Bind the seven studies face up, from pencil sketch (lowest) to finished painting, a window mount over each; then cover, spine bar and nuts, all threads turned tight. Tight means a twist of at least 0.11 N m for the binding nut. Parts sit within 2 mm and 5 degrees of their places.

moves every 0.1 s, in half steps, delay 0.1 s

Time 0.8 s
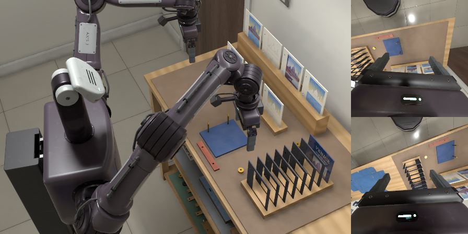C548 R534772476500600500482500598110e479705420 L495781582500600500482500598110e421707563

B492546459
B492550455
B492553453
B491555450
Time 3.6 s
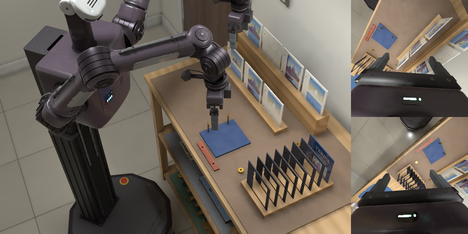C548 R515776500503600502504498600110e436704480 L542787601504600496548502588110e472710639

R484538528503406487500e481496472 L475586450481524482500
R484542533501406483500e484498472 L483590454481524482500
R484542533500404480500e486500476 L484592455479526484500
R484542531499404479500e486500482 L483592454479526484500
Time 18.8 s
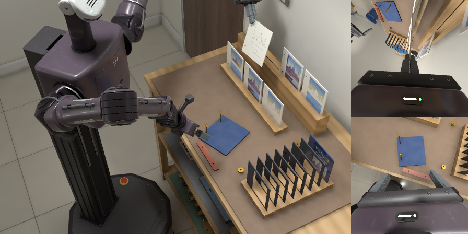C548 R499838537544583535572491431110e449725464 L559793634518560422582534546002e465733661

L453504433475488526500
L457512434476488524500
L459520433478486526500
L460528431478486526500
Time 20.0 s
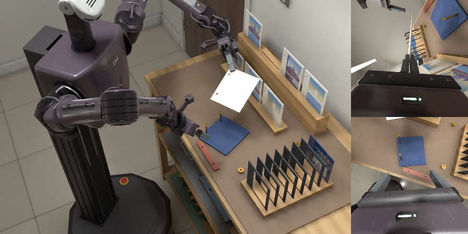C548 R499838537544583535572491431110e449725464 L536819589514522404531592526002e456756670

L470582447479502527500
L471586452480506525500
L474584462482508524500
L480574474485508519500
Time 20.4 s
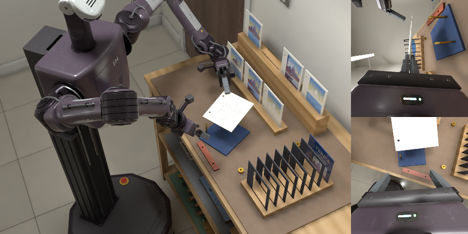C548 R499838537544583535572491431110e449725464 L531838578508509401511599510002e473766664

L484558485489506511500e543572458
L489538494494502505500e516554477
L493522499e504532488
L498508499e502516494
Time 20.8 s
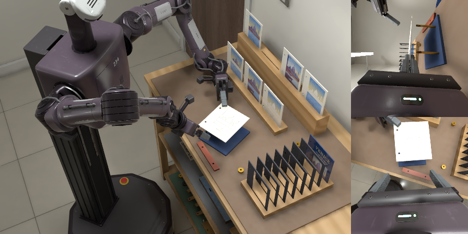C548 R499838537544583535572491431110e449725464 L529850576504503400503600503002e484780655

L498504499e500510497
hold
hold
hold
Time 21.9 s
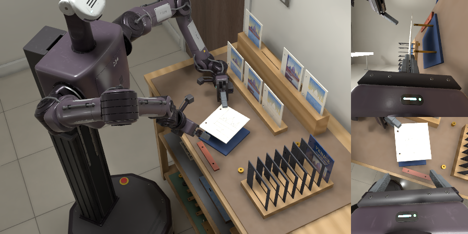C548 R499838537544583535572491431110e449725464 L529851576504503400503600503002e484782655

hold
L498500499502500501500
L498504499
L497508498e497512498
L497512498502500504500e496512499
L497516500505500506500e497506500
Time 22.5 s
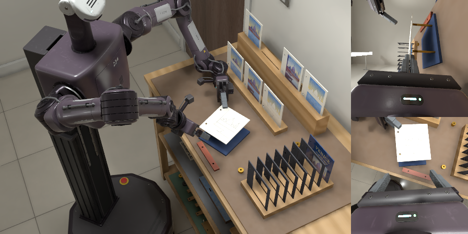C548 R499838537544583535572491431110e449725464 L529853575504504400503600504002e483783655

L497522500512500507500e496494505
L498522499515500509500
L497522498519500512500
L497520498517502511500
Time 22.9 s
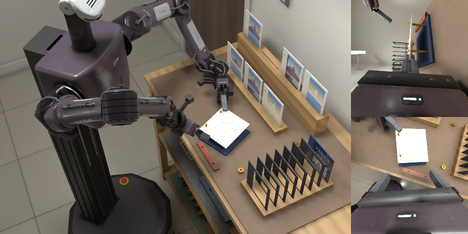C548 R499838537544583535572491431110e449725464 L529857576504511401496599511002e482781656

L498512499511500506500
hold
hold
L496496499500502500500
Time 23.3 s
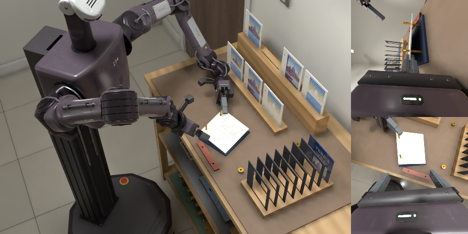C548 R499838537544583535572491431110e449725464 L529861576503520402491598520002e483779657

hold
hold
L497498498500500500538
hold
hold
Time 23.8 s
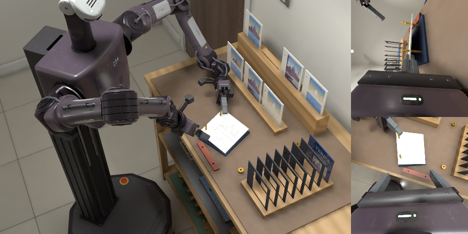C548 R499838537544583535572491431110e449725464 L529861576503520402491598520002e483778657

hold
hold
hold
hold
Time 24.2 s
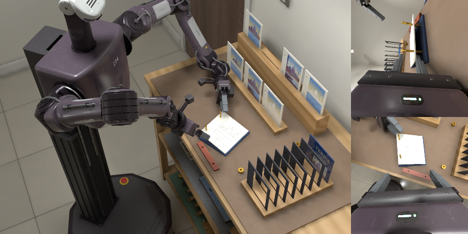C548 R499838537544583535572491431110e449725464 L529861575503520402491598520039e483779657

hold
L498496503
L498496526507500501500
L498496552514502501500
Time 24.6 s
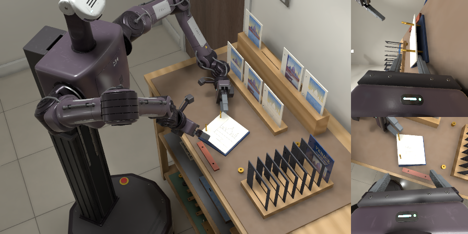C548 R499838537544583535572491431110e449725464 L529861576502521402491597520040e482778657

L497492566520502500500
L497486559521502499500
L502474514518504486500
L508464463518506473500
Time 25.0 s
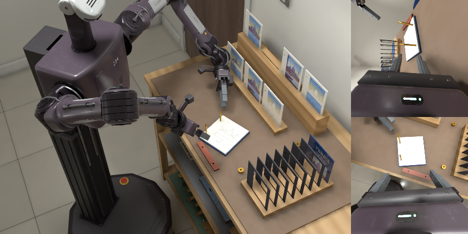C548 R499838537544583535572491431110e449725464 L529859589502535406492594534040e477770662

L514458433517506468500
L516454424516508467500
L519452421516508467500
L520450419516508467500
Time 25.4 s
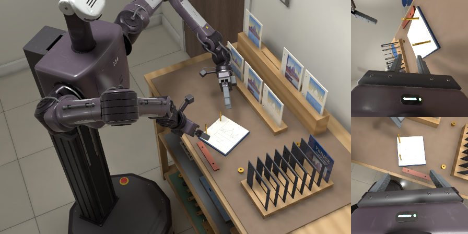C548 R499838537544583535572491431110e449725464 L533849574506545411517588545040e474765664

L519452416515510468500
L519454414516512469500
L519456411516512469500
L516460411515512468500
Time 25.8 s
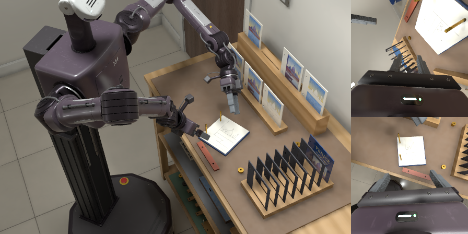C548 R499838537544583535572491431110e449725464 L538839556511553416541575553040e478767662

L515464413516514469500
L513464411516514469500e560506453
L511466410516514469500
L509470411518516471500
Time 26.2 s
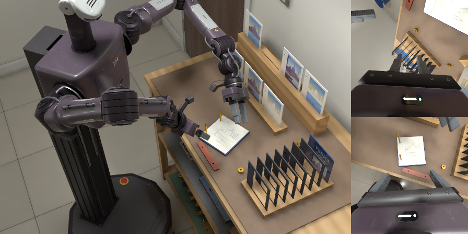C548 R499838537544583535572491431110e449725464 L541832536516560421562556555040e489769654

L505476412518516473500
L505476412516516472500
L502480413518516471500e554492420
L498484415518516471500e550486412
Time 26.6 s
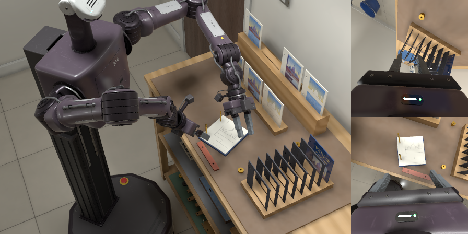C548 R499838537544583535572491431110e449725464 L543827519519565427577536553040e502770639

L495488418518516471500e542486416
L493492424516514472500e534490417
L497498442514512475500e524490433
L499502462512510479500
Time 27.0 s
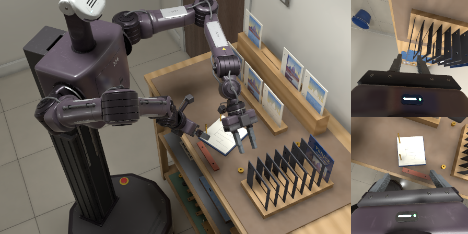C548 R499838537544583535572491431110e449725464 L543825499526570433589509545040e511767621

L498502483507506488500
hold
hold
L497500500
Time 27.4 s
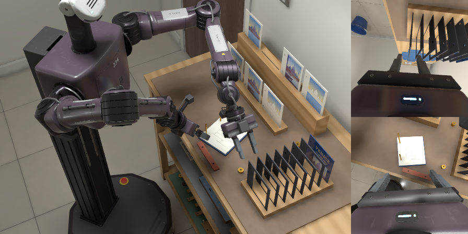C548 R499838537544583535572491431110e449725464 L543825496529570435591500542040e513765615

L500504497500498500476
L505528486
L510550477
L509550479
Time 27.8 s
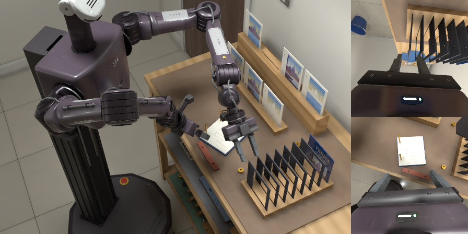C548 R499838537544583535572491431110e449725464 L544828495530571436591500542040e513767613

L505538486
L499518494
hold
hold
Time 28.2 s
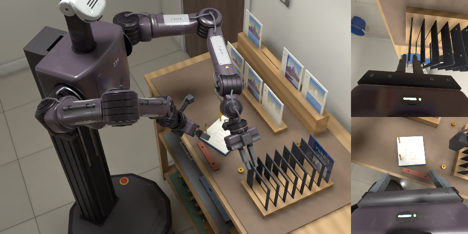C548 R499838537544583535572491431110e449725464 L546837491530571436591500542016e513771609

hold
L498500499
hold
hold
hold
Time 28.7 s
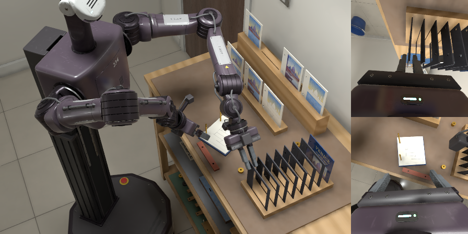C548 R499838537544583535572491431110e449725464 L546837491530571436591500542016e513771609

L497498500500500500484
hold
hold
hold
hold
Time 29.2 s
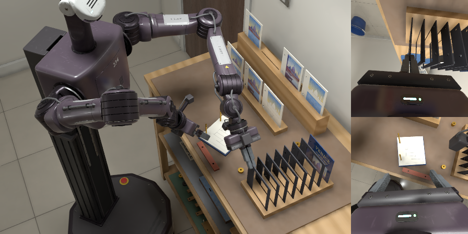C548 R499838537544583535572491431110e449725464 L546837491530571436591500542002e513771609

hold
L496488499
L496472499
L498454499e502476497
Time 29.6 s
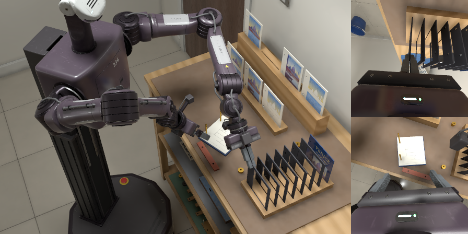C548 R499838537544583535572491431110e449725464 L546835491530571436591500542002e513771609

L498442499e502470497
L492448514495498506500
L482466537488496519500
L476478560481494528500
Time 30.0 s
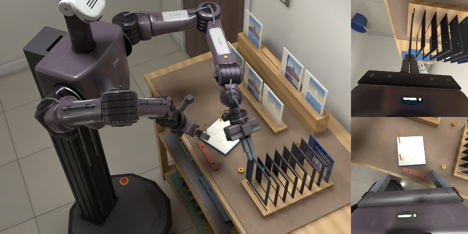C548 R499838536544583535572491431110e449725464 L545825493528570434590505543002e513766612

L471488576477494530500
L472492582477494530500
L473494580477494530500
L473498578478494531500
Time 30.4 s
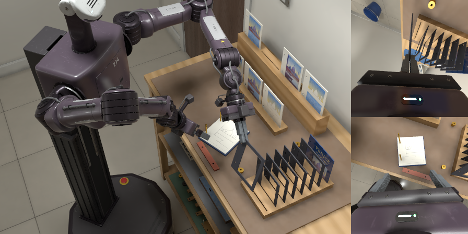C548 R499838537544583535572491431110e449725464 L540822510516563424583533545002e506769632

L475502572478494531500
L479506570478494531500
L483510568477494530500
L487514566477492530500
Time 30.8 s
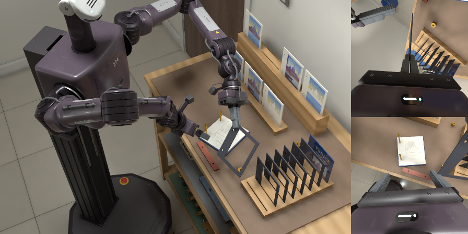C548 R499838537544583535572491431110e449725464 L535823527506552415570558541002e494770649

L487518563480492530500
L489522563480492530500
L491526564478492531500
L490528568478492531500
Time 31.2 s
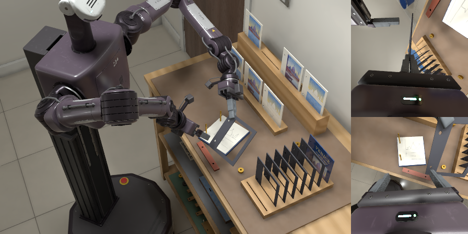C548 R499838537544583535572491431110e449725464 L533828541501538407552579533002e484770658

L490530571477492530500
L490534575478492528500
L488538577478492528500
L488540577477492530500
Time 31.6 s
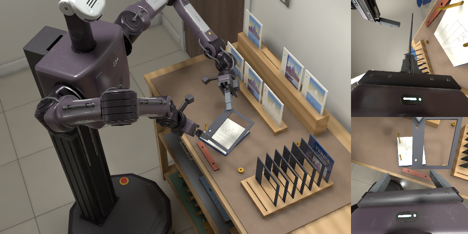C548 R499838537544583535572491431110e449725464 L531835558500522402530593521002e478769661

L490544575477492530500
L490544565479492527500
L492542547483494522500e521552476
L494534524489496514500e520550475
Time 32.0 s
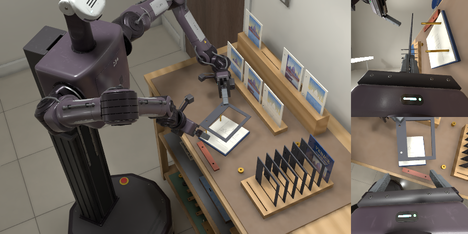C548 R499838537544583535572491431110e449725464 L529845574503507400508599507002e479774660

L496524505
L496516499499498502500
L497508498
hold
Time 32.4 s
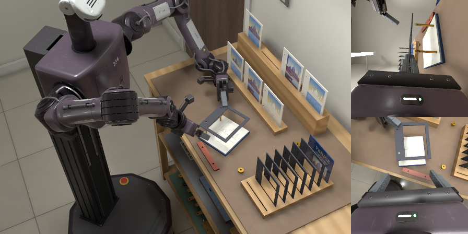C548 R499838537544583535572491431110e449725464 L529851576504503400503600503002e482782657

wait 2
L498498499
hold
L497498498
L496500495498500499500
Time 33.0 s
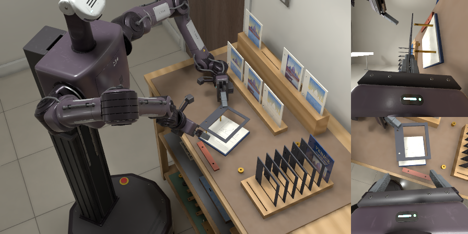C548 R499838537544583535572491431110e449725464 L529851576504503400503600503002e482782656

L495504496
L497510498
L497514498503500502500
L496516499506500505500
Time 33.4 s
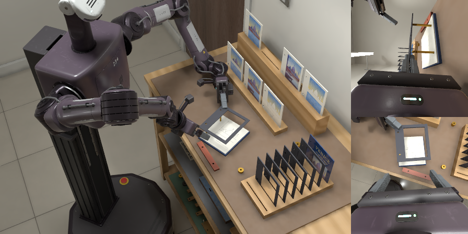C548 R499838537544583535572491431110e449725464 L529853575504503400503600503002e482784655

L498518499511500509500
L498520499517500511500
L498520499519500512500
L497518500517502511500
